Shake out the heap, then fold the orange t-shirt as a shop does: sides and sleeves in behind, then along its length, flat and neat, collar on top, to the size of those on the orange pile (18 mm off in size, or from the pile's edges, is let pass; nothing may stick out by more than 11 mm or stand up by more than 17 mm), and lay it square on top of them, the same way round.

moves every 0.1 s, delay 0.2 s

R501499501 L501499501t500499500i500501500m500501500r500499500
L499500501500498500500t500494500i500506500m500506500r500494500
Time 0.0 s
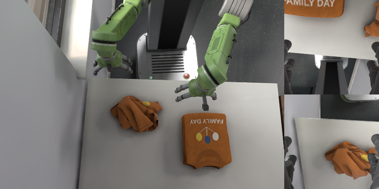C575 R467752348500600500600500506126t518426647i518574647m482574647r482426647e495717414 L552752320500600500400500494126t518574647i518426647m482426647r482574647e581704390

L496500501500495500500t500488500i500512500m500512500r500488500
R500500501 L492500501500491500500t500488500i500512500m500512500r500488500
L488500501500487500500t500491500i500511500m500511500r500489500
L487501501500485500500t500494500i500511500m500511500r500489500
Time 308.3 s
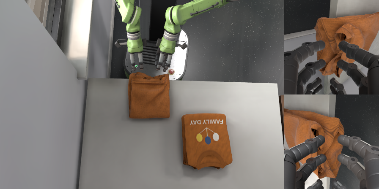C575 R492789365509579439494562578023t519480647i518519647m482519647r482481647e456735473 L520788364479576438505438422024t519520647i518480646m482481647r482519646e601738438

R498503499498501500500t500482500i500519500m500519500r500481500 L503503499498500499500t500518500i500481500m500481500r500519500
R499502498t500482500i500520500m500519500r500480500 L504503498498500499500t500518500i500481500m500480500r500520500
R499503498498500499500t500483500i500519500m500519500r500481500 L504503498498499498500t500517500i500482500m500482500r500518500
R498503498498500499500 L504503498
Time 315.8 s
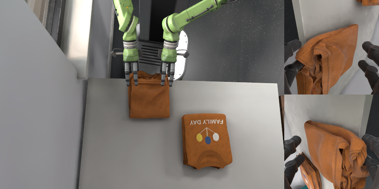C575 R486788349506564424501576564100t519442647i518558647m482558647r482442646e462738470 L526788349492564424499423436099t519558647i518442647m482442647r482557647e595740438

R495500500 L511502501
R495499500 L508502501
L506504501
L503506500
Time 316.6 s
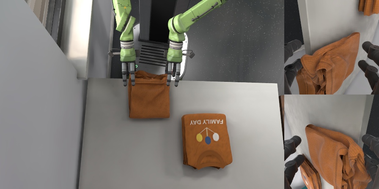C575 R483787349506564424501576564100t519442647i518558647m482558647r482442646e465738471 L532791350492564424499423436099t519558647i518442647m482442647r482557647e598738443

L499509500
L498507500
L495504499
L492503498
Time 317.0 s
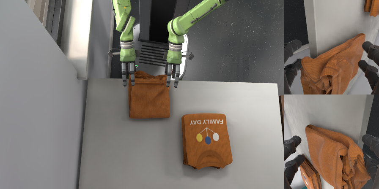C575 R483788349506564424501576564100t519442647i518558647m482558647r482442646e465738471 L532795350492564424499423436099t519558647i518442647m482442647r482557647e597739442

L492501497
L493500497
L496500499
hold
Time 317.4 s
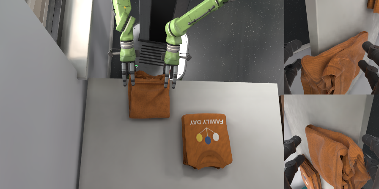C575 R483788349506564424501576564100t519442647i518558647m482558647r482442646e465738471 L529797349492564424499423436099t519558647i518442647m482442647r482557647e595740440

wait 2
Rt500507499i500496499m500496499r500506500 L500500501t500493500i500505500m500505500r500495500
R500501501t500513499i500490499m500490499r500512500 L500499502t500487500i500511500m500510500r500489500
R500501501499499500500t500512500i500489500m500489500r500513501 L500498503t500487500i500511500m500511500r500489500
Ri500488500m500488500r500513500 L500497503i500511500m500511500r500488500
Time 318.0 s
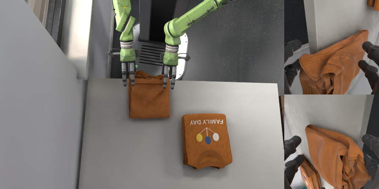C575 R483788349506564424501576564098t519444647i518557647m482558647r482443646e465738471 L528797348492564424499423436098t519557647i518443647m482443647r482557647e595741440

R500500501t500503500i500487500m500487500r500512500 L501497503i500512500m500511500r500488500
R501500502t500502500i500488500m500488500r500512500 L501496503t500498500i500512500m500512500r500488500
Rt500504500i500489500m500489500r500505500 L500496503t500496500i500511500m500511500r500490500
R500501500t500507500i500495500m500495500r500505500 L499495503t500493500i500505500m500505500r500495500
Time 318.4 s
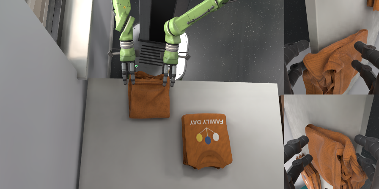C575 R483788349506564423500577564072t519455647i518544647m482544647r482458647e465737472 L528796350492564424499423436072t519544647i518456647m482456647r482543647e596740439

Rt500510500i500496500m500496500 L500496503t500490500i500503500m500504500r500497500
R500501499t500505500i500491499m500491499r500510499 L500496502t500495499i500509498m500509498r500491498
R501502499t500501500i500499500m500498500r500502500 L500496502t500499500i500501500m500502500r500499500
Rt500502500i500498500m500498500r500502500 L500495502t500497499i500504499m500504499r500496499
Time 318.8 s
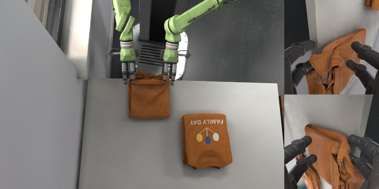C575 R483788349506564423500577564056t519462647i518534647m482535647r482465647e465737472 L528794351492564424499423436056t519538647i518466647m482465647r482534647e597740439

R500502499i500503500m500503500r500497500 L500495502t500498501i500497501m500497501r500503501
R500502499i500502500m500502500 L500495502t500497500m500498500
R500503500r500498500 L500496501
R500503500 L500496499
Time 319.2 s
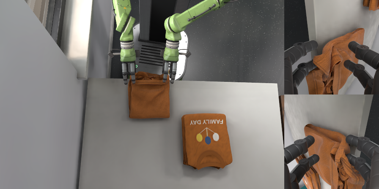C575 R484789349506564423500577564049t519466647i518531646m482532646r482469646e465738471 L528792352492564424499423436048t519534646i518469646m482469646r482530646e598739439

R500502499 L499497498
R500501498 L499498498
R500501498 L500499496
R500501498 L500500495
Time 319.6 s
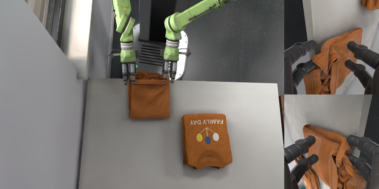C575 R484790348506564423500577564050t519467647i518533646m482533646r482467646e465738471 L528791352492564424499423436049t519533647i518468647m482467646r482532647e598739439

R500500498 L500500494
R500500498 L500500495
R500500498 L500500495
R500500498 L500500495
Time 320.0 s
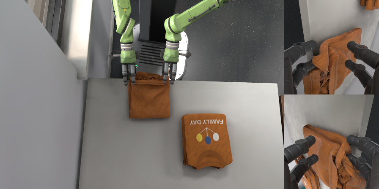C575 R484790347506564423500577564050t519467647i518533646m482533646r482467646e465738470 L528791350492564424499423436049t519533647i518468647m482467646r482532647e596740440

hold
hold
hold
hold
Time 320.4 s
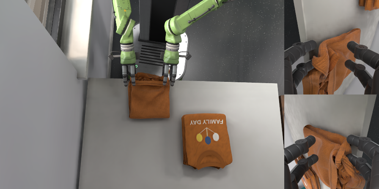C575 R484790347506564423500577564050t519467647i518533646m482533646r482467646e465739470 L528791348492564424499423436049t519533647i518468647m482467646r482532647e595740440

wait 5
R500501500501501500500t500505500i500496500m500496500r500504500 L500501500t500496500i500505500m500504500r500495500
R500502501t500510500i500490500m500490500r500510500 L500502501t500490500i500510500m500510500r500490500
R500502502t500512500i500488500m500488500r500512500 L500502502t500488500i500512500m500512500r500488500
R500502503500500499500t500512500i500488500m500488500r500512500 L500501503t500488500i500513500m500512500r500488500
R500502503t500501500i500499500m500499500r500501500 L501502503t500495500i500506500m500510500r500494500
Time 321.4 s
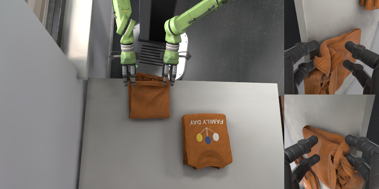C575 R484791347506564424501576564038t519473647i518528646m482528646r482473646e465739469 L528791348492564424499423436037t519527647i518473647m482472646r482527647e595740440

R500502503t500507498i500490497m500490497r500510497 L500502503t500495500i500506500m500505500r500494500
R500502503t500503500i500498500m500498500r500502500 L500502503t500499500i500502500m500501500r500498500
R500502503t500505500i500496500m500496500r500504500 L500501503t500495499i500508498m500505498r500492498
R500502503i500499502m500498502 L500502502t500499500i500501500m500502500r500499500
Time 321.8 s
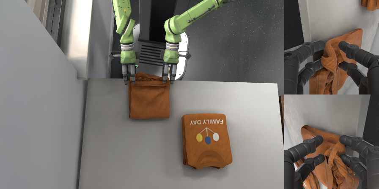C575 R484792348506564424501576564021t519481646i518518645m482519645r482482645e465738470 L528792349492564424499423436019t519518647i518482647m482482647r482518647e596740440

R500502503t500507498i500489497m500489497r500511497 L500502502t500497499i500505498m500505499r500495498
R500502503t499500500i500499500m500499500r500501500 L500502502t500501501i500498501m500501501r500502501
Rt500499500m500500501 L500501503r500501500
R500501502m500504502r500496502 L500501502i500497501r500502501
